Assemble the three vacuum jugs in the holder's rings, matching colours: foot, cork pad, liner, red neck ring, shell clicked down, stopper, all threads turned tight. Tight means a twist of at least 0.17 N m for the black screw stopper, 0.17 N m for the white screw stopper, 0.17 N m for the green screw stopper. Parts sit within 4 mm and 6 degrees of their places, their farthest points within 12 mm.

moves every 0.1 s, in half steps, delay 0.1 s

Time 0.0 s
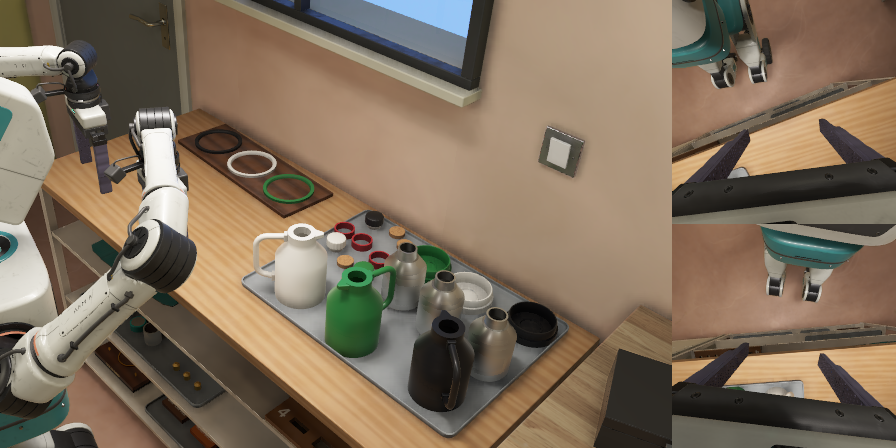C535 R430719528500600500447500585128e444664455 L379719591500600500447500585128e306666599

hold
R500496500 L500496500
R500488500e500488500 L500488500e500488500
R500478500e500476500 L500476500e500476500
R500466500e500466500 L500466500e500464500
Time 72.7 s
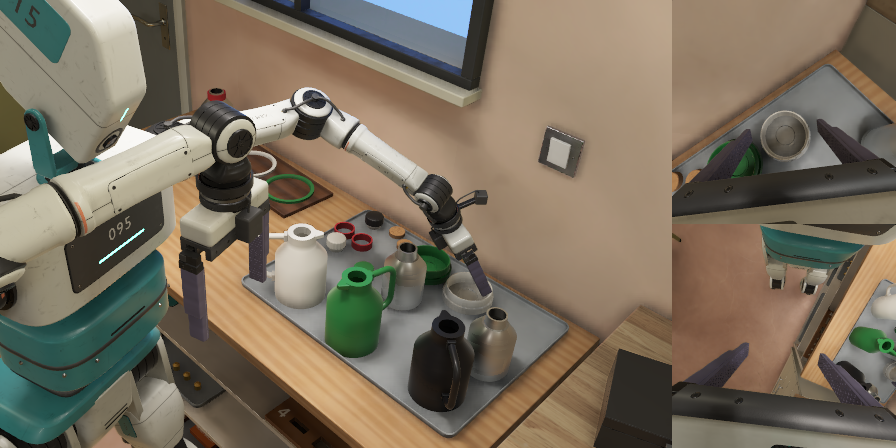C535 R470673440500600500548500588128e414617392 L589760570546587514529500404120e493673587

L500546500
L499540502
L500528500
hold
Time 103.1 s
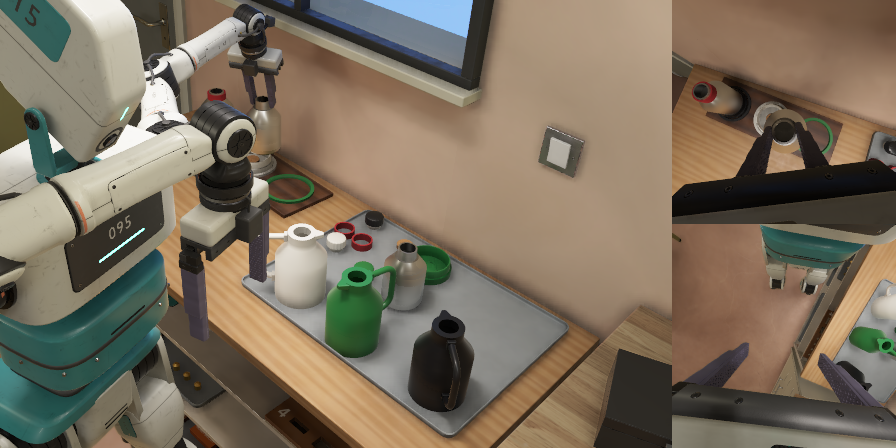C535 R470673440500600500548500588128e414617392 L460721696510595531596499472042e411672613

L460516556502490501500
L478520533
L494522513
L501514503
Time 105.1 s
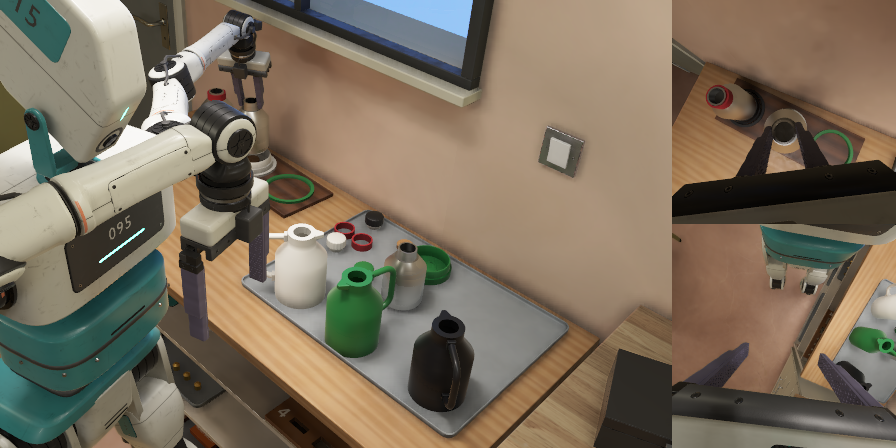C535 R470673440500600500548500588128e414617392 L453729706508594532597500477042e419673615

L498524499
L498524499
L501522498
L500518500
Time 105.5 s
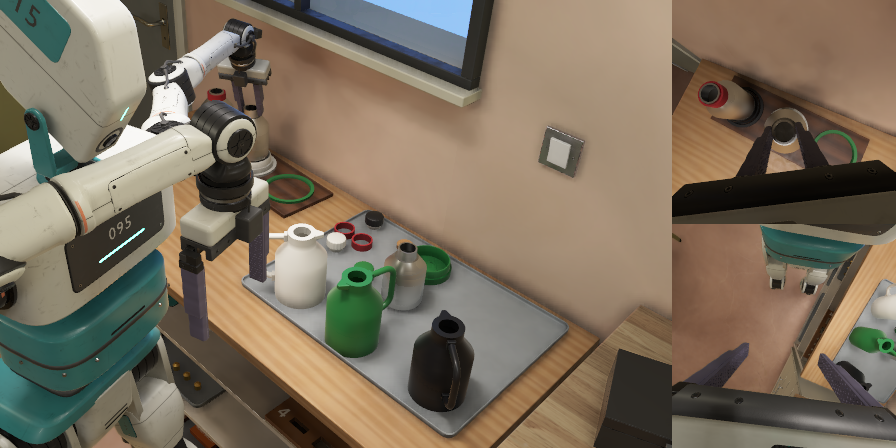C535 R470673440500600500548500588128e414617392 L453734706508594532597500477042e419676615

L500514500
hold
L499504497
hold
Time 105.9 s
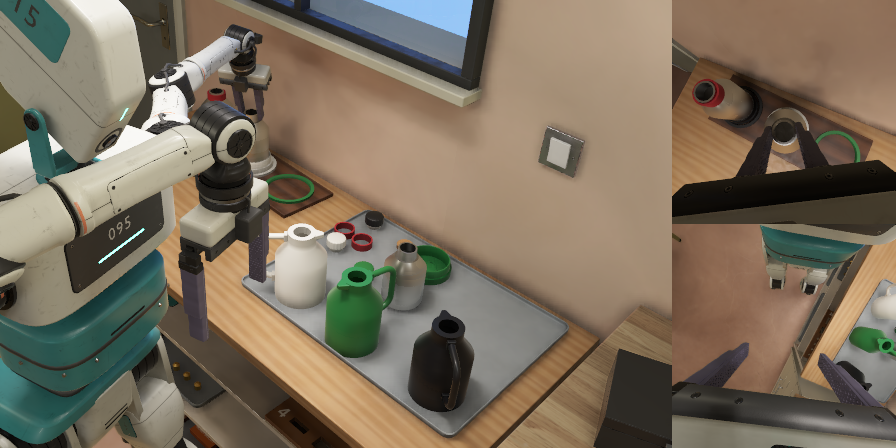C535 R470673440500600500548500588128e414617392 L453737706508594533597500477042e419678615

hold
L498506499498500499518
hold
hold
hold
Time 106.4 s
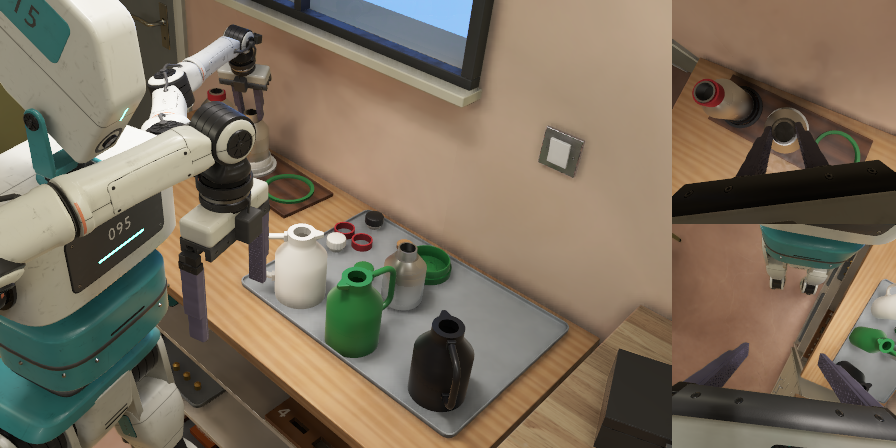C535 R470673440500600500548500588128e414617392 L453737706508594533597500477042e419678615

hold
hold
L500496500
L500486500
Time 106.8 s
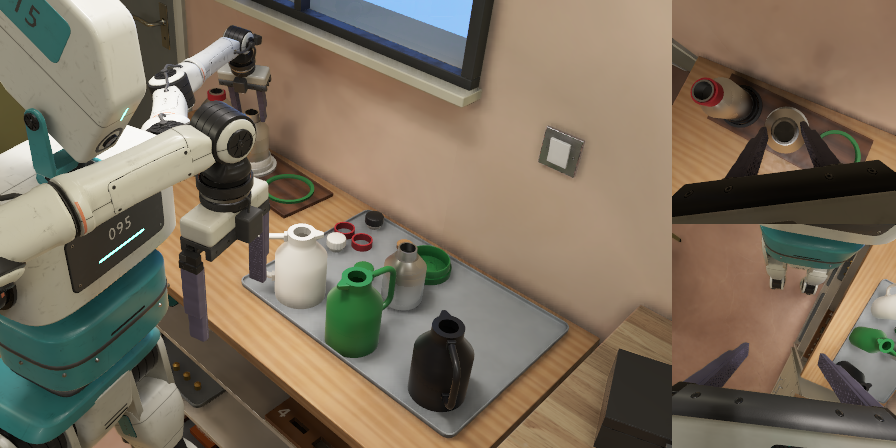C535 R470673440500600500548500588128e414617392 L453738706508594532597500477060e419678615

L501470498
L503456492
L508450484
L520462460e468494495
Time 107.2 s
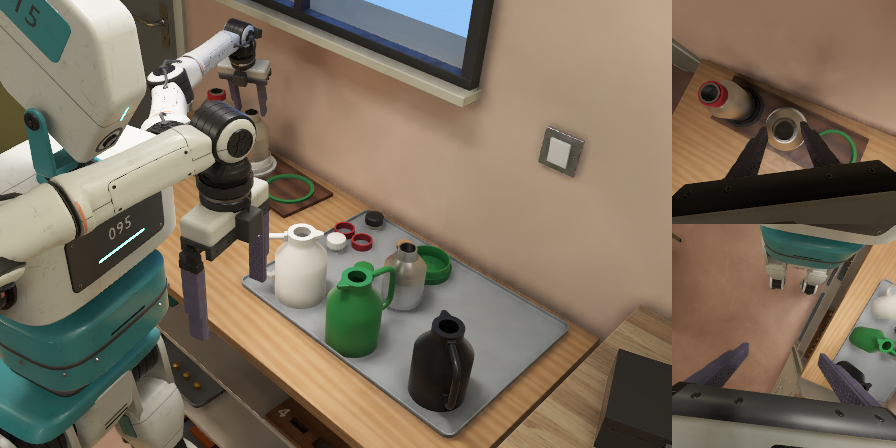C535 R470673440500600500548500588128e414617392 L453733706508594532597500477060e418675615

L531480439497500501540e458506488
L543502424497498501540e458518486
L553516419496500501540
L564522416496500501540
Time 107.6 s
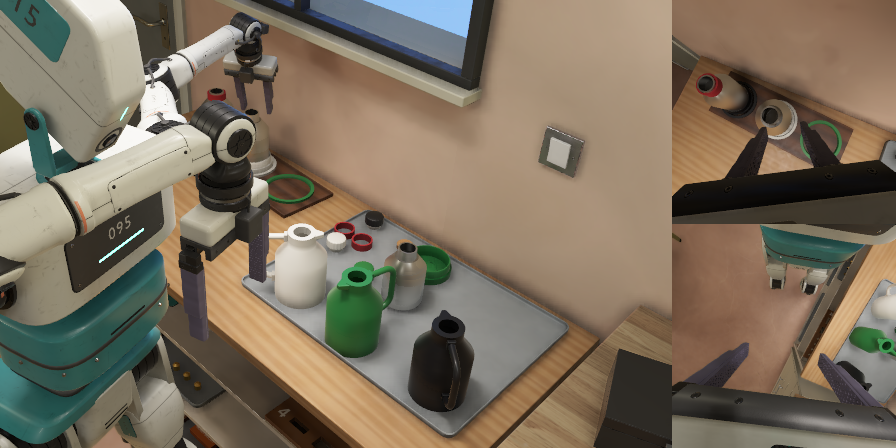C535 R470673440500600500548500588128e414617392 L459727694507594532597501478064e410675613

L569524414496500501535
L572524412496500501500e506518500
L573524415494500500500e518518504
L575526416e523514506
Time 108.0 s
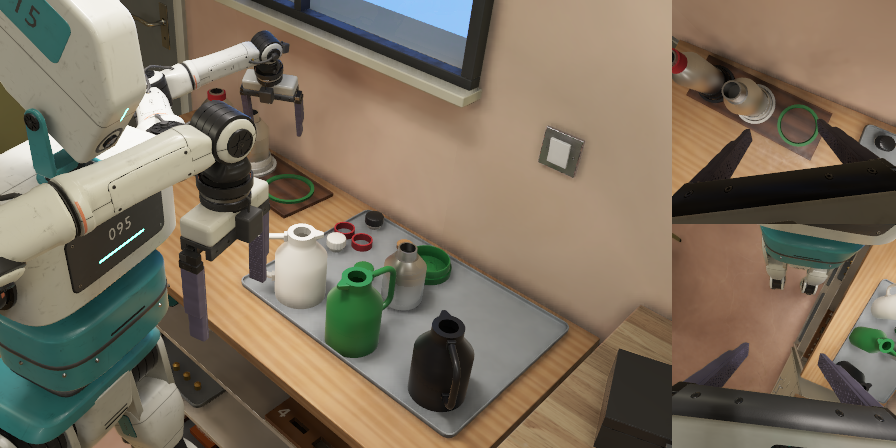C535 R470673440500600500548500588128e414617392 L471731677506595530597501478121e408679612

L576524418496500501500e531510508
L577522421496500501500e539506511
L579524421e547504512
L579524421496502501500e556508510
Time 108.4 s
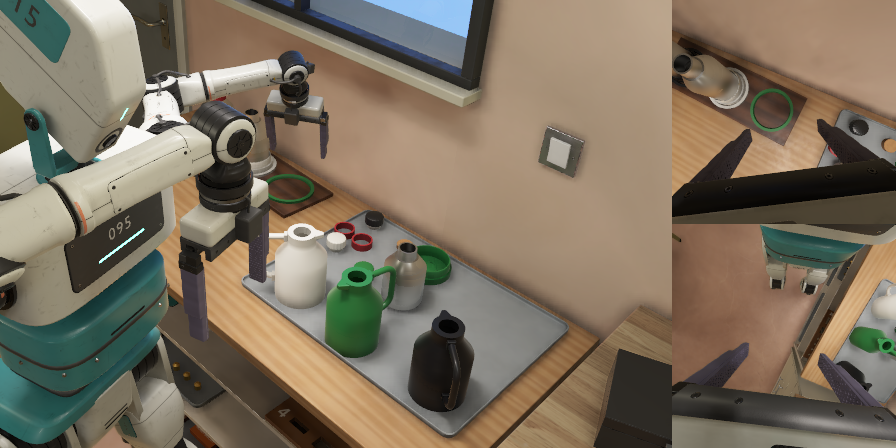C535 R470673440500600500548500588128e414617392 L489737657506596528598501478121e415681614

L579522421494502500500e558504509
L581522424e567502508
L582522426496500499500e574498506
L583522429496500499500e577494503
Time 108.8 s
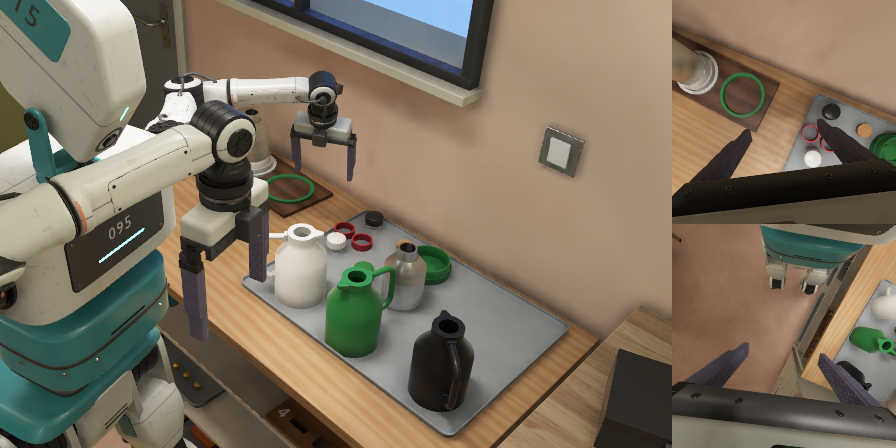C535 R470673440500600500548500588128e414617392 L506742639505597525597501477121e428682615

L585524429496500501500e583488498
L587522430e591484493
L587522430496500499500e593480487
L588522433496500499500e591478480
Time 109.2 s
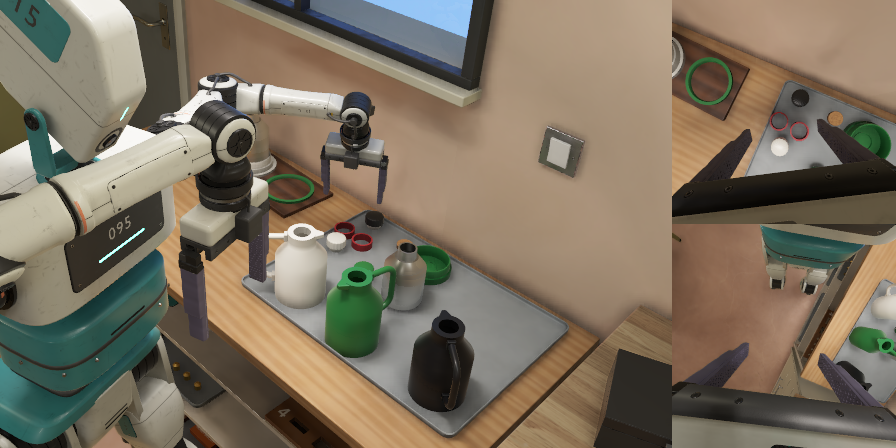C535 R470673440500600500548500588128e414617392 L524747623504597523597501478121e446679615

L589522435e596474471
L593522438496502499500
L592522440496502501500
L593520443496500501500
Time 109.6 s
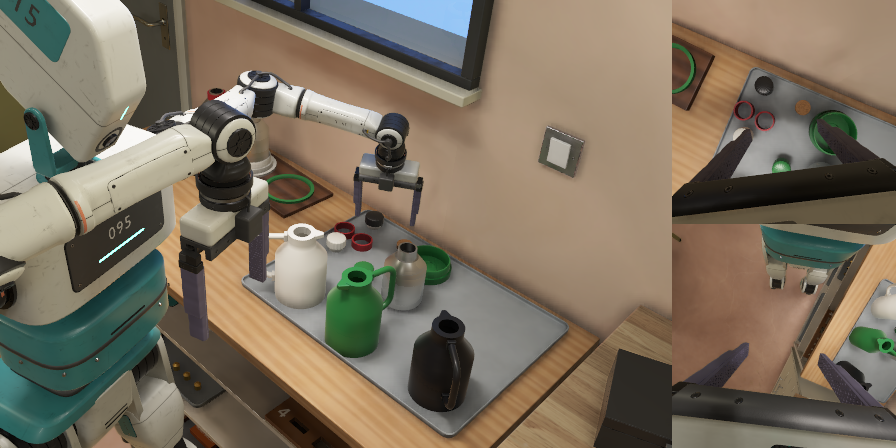C535 R470673440500600500548500588128e414617392 L541751610504598521597501478121e468673608

L594518447
L582516458
L565516469499502497500
L539520486
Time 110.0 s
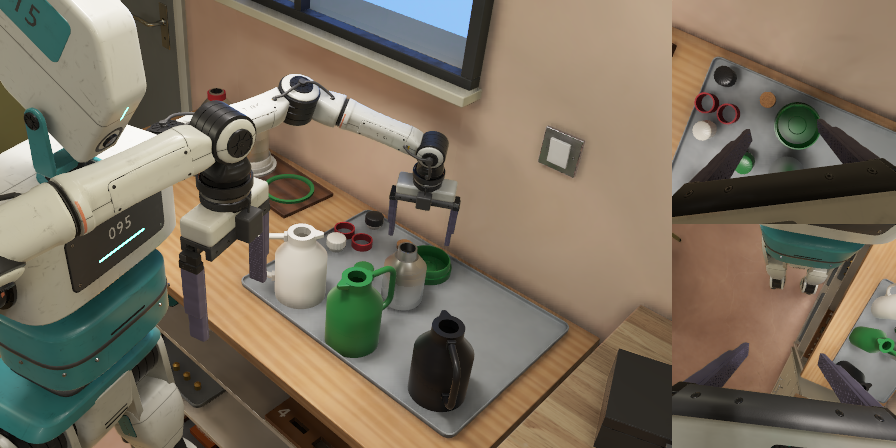C535 R470673440500600500548500588128e414617392 L561756598503598519597501478121e489669592

L514526496498500499500
L502518501
hold
hold
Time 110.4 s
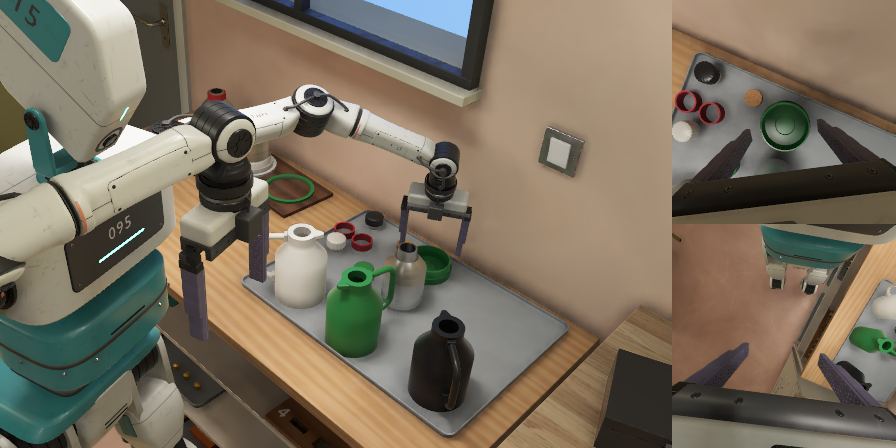C535 R470673440500600500548500588128e414617392 L567761595503598517597501478121e494671586

hold
hold
hold
L499500502
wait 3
L499514502
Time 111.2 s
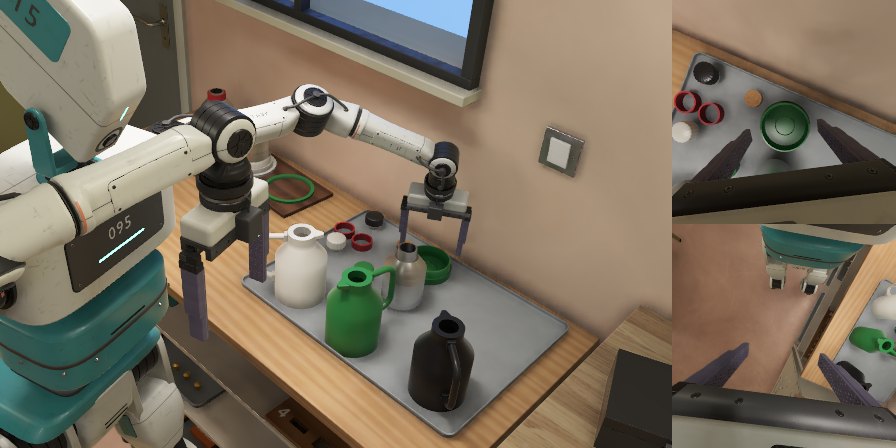C535 R470673440500600500548500588128e414617392 L567761595504598517597500477121e494671586

L499526502
L500538500
L501544498
L501540498
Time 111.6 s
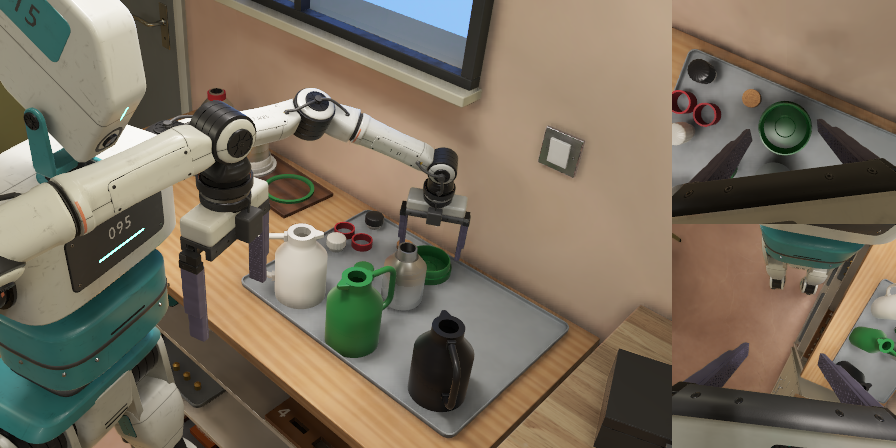C535 R470673440500600500548500588128e414617392 L567765595504598517597501478121e495673585

L500526500
L500512500
hold
hold
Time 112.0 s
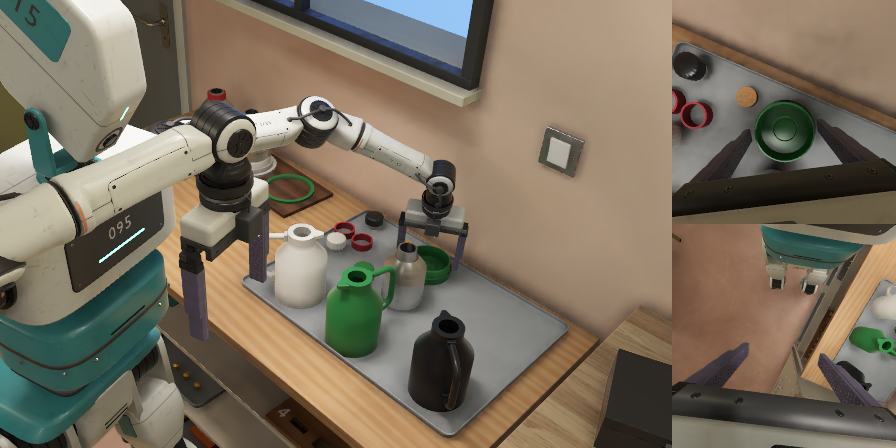C535 R470673440500600500548500588128e414617392 L567772595504598518597501477121e496676583

L500500500500500500480
hold
hold
hold
hold
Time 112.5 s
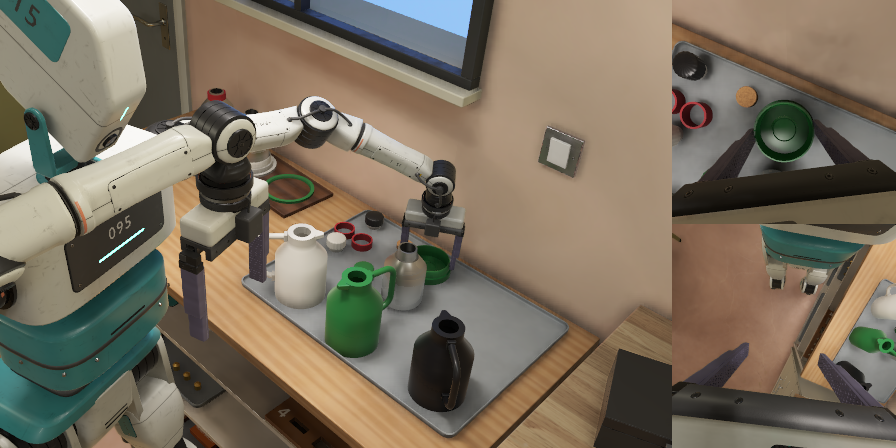C535 R470673440500600500548500588128e414617392 L567772595504598517597500477105e496676583

L500500500500500500495
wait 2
L500486500500500500492
L500472500
L492458506
L483452513500498500500
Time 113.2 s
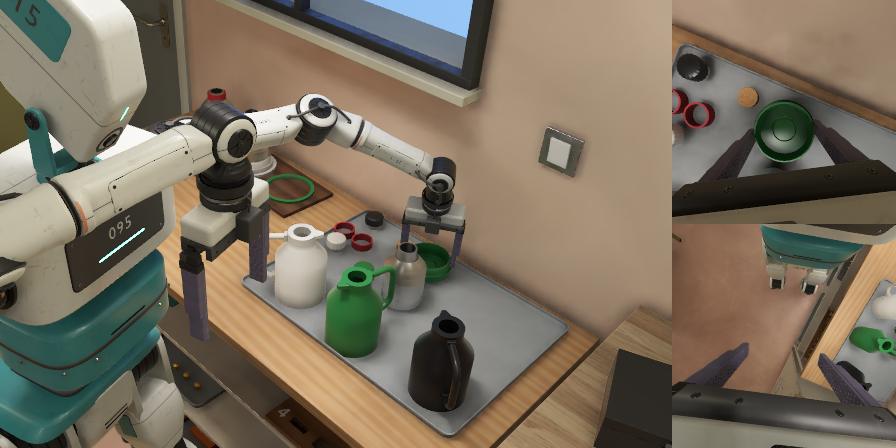C535 R470673440500600500548500588128e414617392 L567769595504598517597500477105e495674584

L461460533500496500500
L438474551500494500500
L424480563500494500500
L418480567500494500500
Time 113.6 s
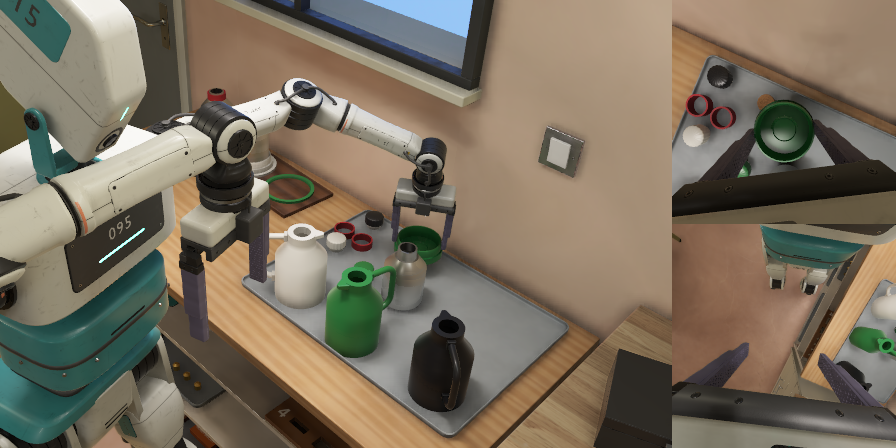C535 R470673440500600500548500588128e414617392 L559761602504598518598500480105e486671595

L416482569499494502500
L416486569499492502500e413520545
L415492571499492502500e411526538
L415496571499492502500e414528530
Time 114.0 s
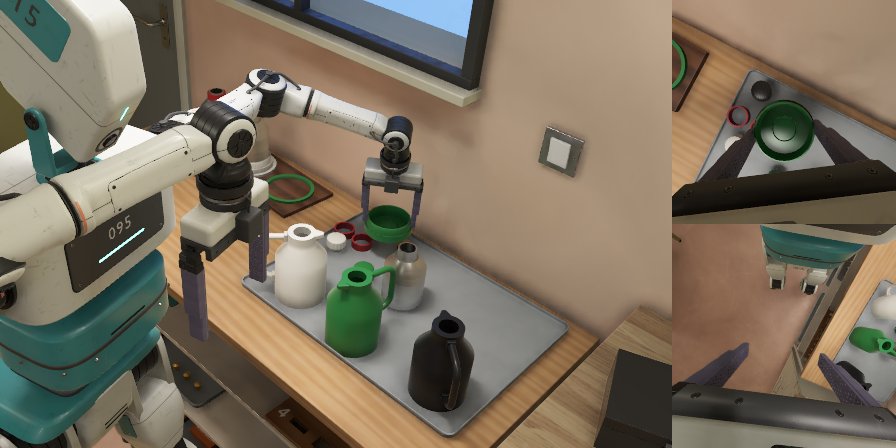C535 R470673440500600500548500588128e414617392 L542757617503598518599500485105e467673608

L415498571500492500500
L415500571502492501500
L415500571502494501500
L415500571499494502500e428512507
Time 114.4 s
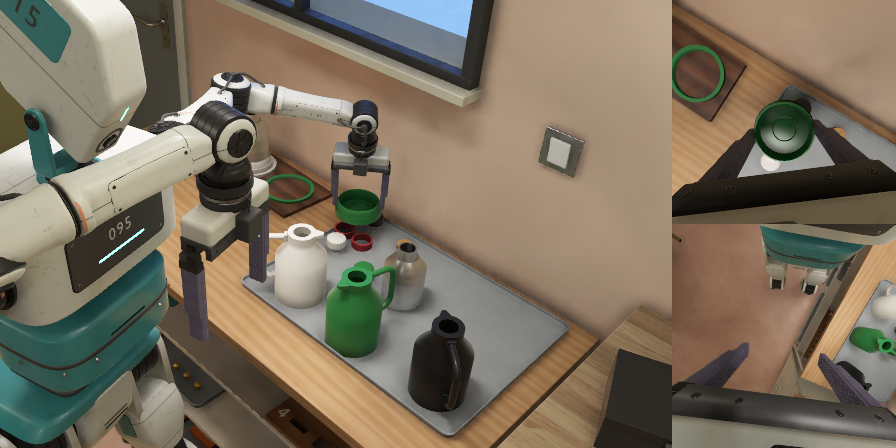C535 R470673440500600500548500588128e414617392 L523756633502598518600500491105e448678614

L415502571499492502500e434514503
L415504571500492500500e441512501
L415504571500492500500e442506497
L415502571500492500500e448500497
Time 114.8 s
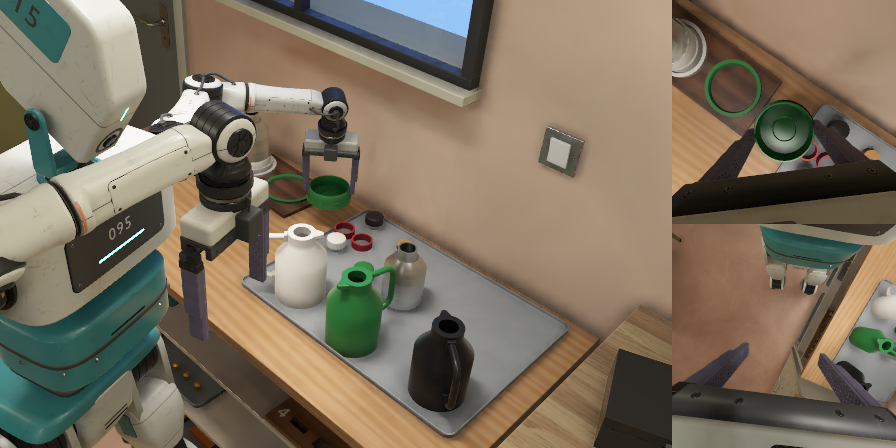C535 R470673440500600500548500588128e414617392 L505757649501598518600500496105e433681616

L418502569502492501500e455502495
L418504567502494501500e460506495
L433508555500496500500
L448512542500496500500
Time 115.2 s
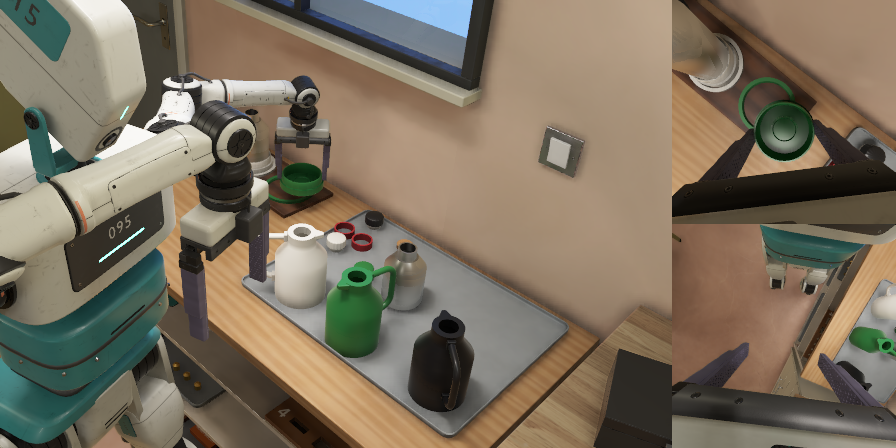C535 R470673440500600500548500588128e414617392 L487757664500598518600500501105e423681615

L473518525502496501500
L489524509
L499516502
L500506500
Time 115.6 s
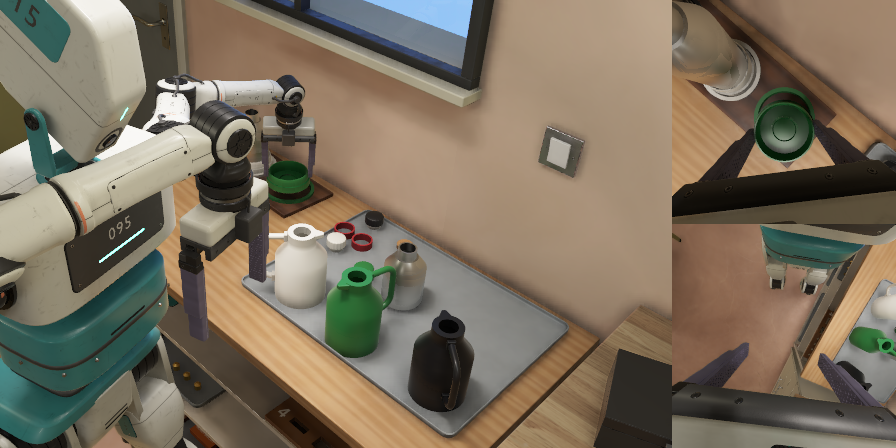C535 R470673440500600500548500588128e414617392 L480761671500598518600500504105e421682615

hold
hold
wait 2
L501500509
L502504518
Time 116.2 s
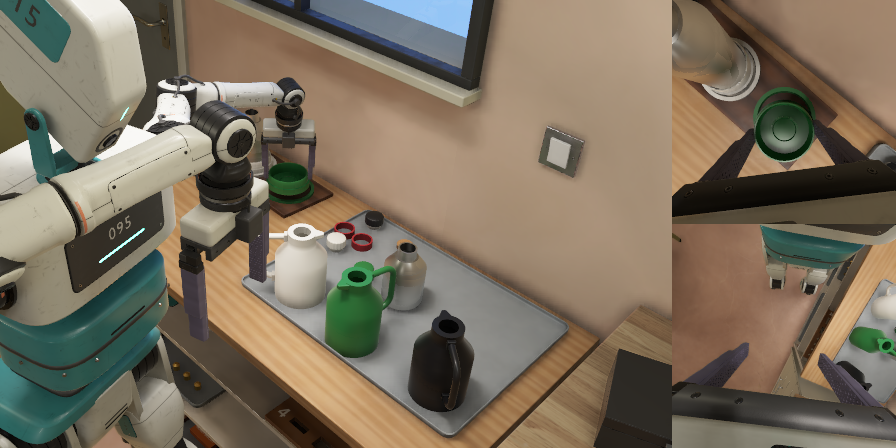C535 R470673440500600500548500588128e414617392 L480762671500598518600500504105e421683615

L501516522
L501524522
L500526513
L499524504
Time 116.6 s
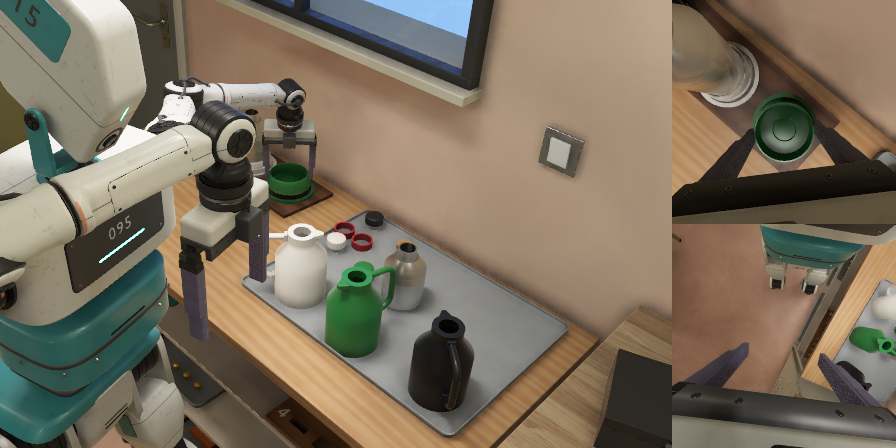C535 R470673440500600500548500588128e414617392 L480765675500598518600500503105e425684615

L500520500
L500514500
hold
L500502500
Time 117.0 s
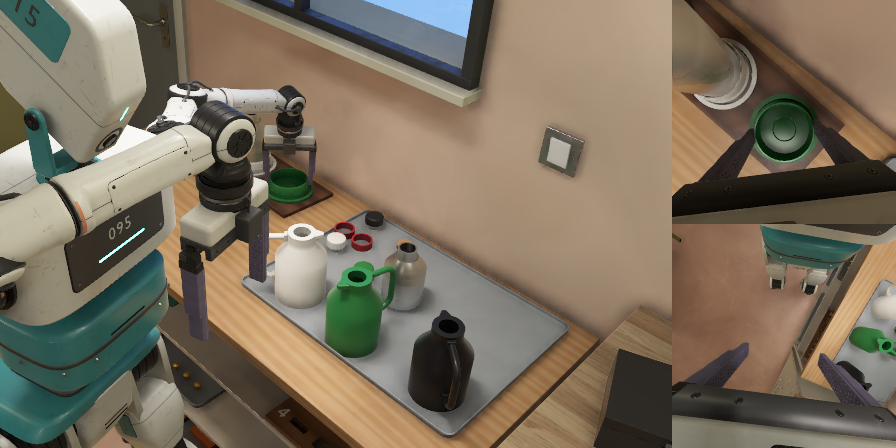C535 R470673440500600500548500588128e414617392 L480770675499598518600500504105e426686615

hold
hold
L500502500500500500515
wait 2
L500502500
